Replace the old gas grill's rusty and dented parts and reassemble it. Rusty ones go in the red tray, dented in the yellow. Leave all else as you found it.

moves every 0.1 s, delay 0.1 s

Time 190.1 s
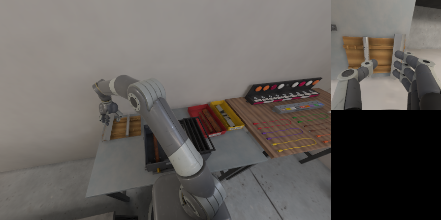C546 R406657378486599498403486483041t500466676i530530678m500531678r470531678e486556322

R549491478t500504499i500498500m500498500r500498500
R550492479t500513497i500492499m500492499r500492499
R549494479t500498501i500499500m500498500r500499500
R549495479t500505499i500497499m500497499r500497499
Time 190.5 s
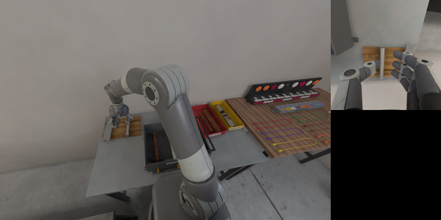C546 R425654369486599498403486483031t500473674i530528678m500528678r470528678e501541312

R549497479499500498500t500495502i500501501m500501501r500501501
R549498479
R549499479
R549499479
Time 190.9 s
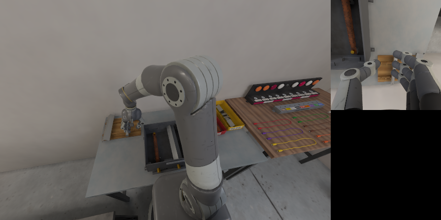C546 R450652359487599498402487483032t500472675i530527678m500527678r470527678e514531300

R549500479
R549501479
R547503479
R544506481500500499500
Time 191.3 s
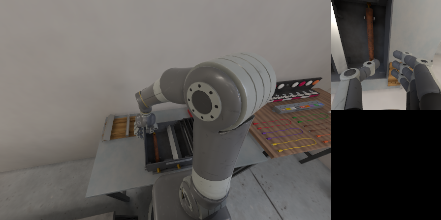C546 R472653349487599498402487483033t500471676i530527678m500528678r470527678e524525287

R535513484
R525520488
R512529494
R502536498
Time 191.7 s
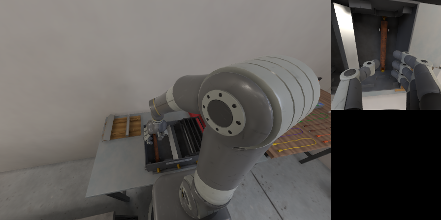C546 R485660343487599498402487483033t500471676i530527678m500527678r470527678e528524279

R497536500
R497531500
R498524499
R498517499
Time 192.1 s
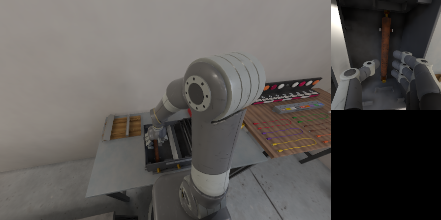C546 R485675342488599498402488483033t500471676i530527678m500527678r470527678e524527292

R499509500
R500503500
hold
hold
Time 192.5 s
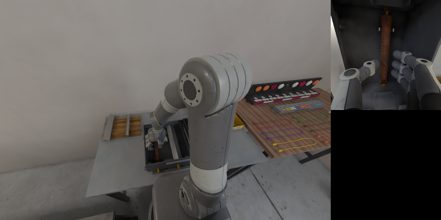C546 R484678342488599498402488483033t500471676i530527678m500527678r470527678e523528296

hold
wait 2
R498503505
R497507510
R498512508
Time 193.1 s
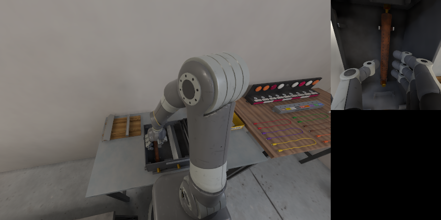C546 R484679344488599498402488483033t500471676i530527678m500528678r470527678e522529297

R500515502
R501514500
R501511499t500504500i500495500m500495500r500495500e492504507
R500506500t500512500i500487500m500487500r500487500e494502503
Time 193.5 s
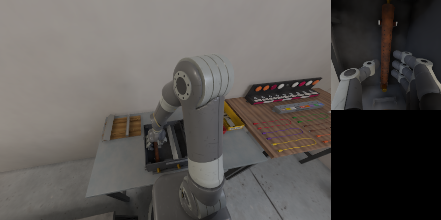C546 R483685345488599498402488483033t500471676i530527678m500528678r470527678e520531304

Rt500512500e498501501
Rt500507498i500496499m500496499r500496499
Rt500516493i500493496m500494496r500493496
R500501500t500526487i500488494m500488494r500487494
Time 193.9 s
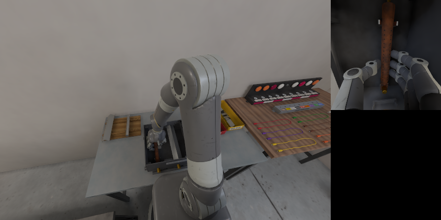C546 R483686345488599498402488483021t500476677i530520679m500520679r470520679e519532305

Rt500526487i500487494m500487494r500486494
Ri500486494m500486495
Rr500485494
R500498500i500485494
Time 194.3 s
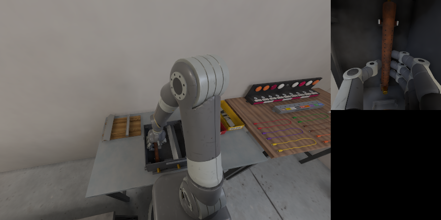C546 R483687345488599498402488483018t500479675i530521678m500521678r470521678e519532305

R500493499
R501487498
R501483498
R500481499
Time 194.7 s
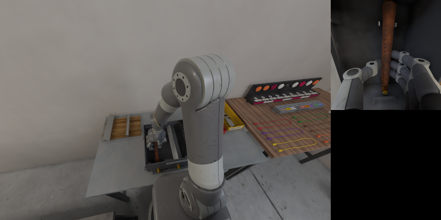C546 R484684344488599498402488483018t500479675i530520678m500520678r470520678e520531302

R500482500
R501481500
R502474500
R502467500
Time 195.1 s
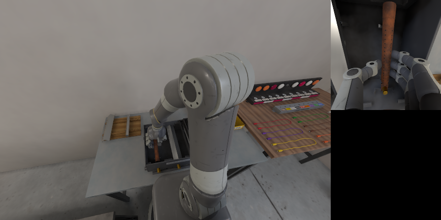C546 R484676344488599498402488483018t500479675i530520678m500520678r470520678e523528294

R503462501
R505460502
R513463503500499499500
R523470504500498498500
